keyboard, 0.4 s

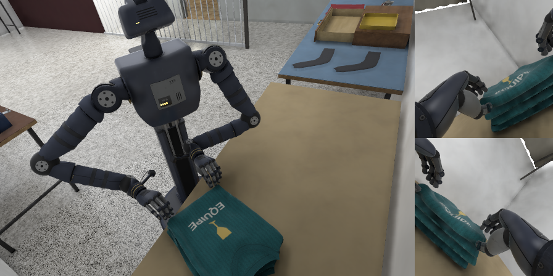R -274 839 545, 56 62 -55, 52 -78 -34, 28, tips 15 26 125, 21 69 126, 4 69 125, -12 69 121, -27 71 110. L -108 837 665, 35 60 -72, -31 80 52, 28, tips 15 -25 124, 21 -68 125, 4 -69 125, -13 -69 122, -28 -70 109. Base. Camera 942, -10 66 75, 99 15 0

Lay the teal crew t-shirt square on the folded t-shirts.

R> a1 r22 s1 i9 j7 L> d1 r23 w1 i9 j7
